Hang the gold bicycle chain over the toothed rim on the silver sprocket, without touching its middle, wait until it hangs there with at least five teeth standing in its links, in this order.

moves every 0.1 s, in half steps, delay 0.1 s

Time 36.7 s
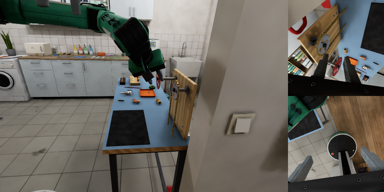C524 R453489345500600500491500400110e434456257 L514542384539572558408536517035e448486432

hold
hold
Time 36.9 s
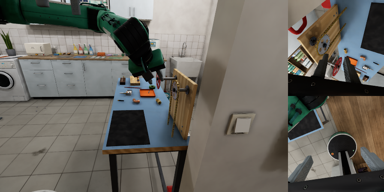C524 R453489345500600500491500400110e434456257 L514542384539572558408536517035e448486432

hold
hold
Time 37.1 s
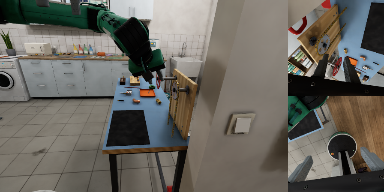C524 R453489345500600500491500400110e434456257 L514542384539572558408536517035e448486432

hold
hold
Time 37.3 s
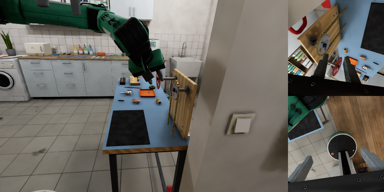C524 R453489345500600500491500400110e434456257 L514542384539572558408536517035e448486432

hold
hold
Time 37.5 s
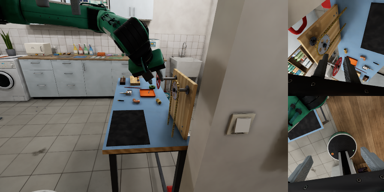C524 R453489345500600500491500400110e434456257 L514542384539572558408536517035e448486432

hold
hold
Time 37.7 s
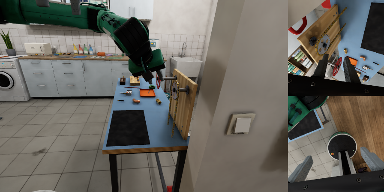C524 R453489345500600500491500400110e434456257 L514542384539572558408536517035e448486432

hold
hold
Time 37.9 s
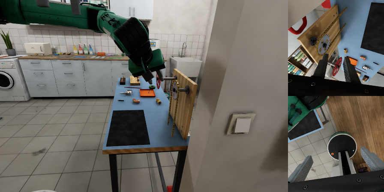C524 R453489345500600500491500400110e434456257 L514542384539572558408536517035e448486432

hold
hold
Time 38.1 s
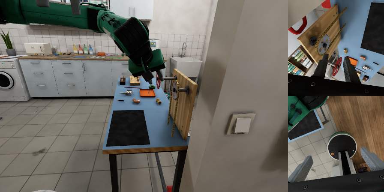C524 R453489345500600500491500400110e434456257 L514542384539572558408536517035e448486432

hold
hold
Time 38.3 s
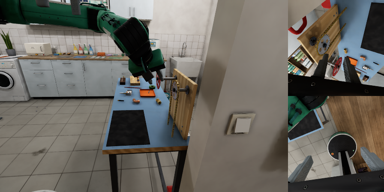C524 R453489345500600500491500400110e434456257 L514542384539572558408536517035e448486432

done
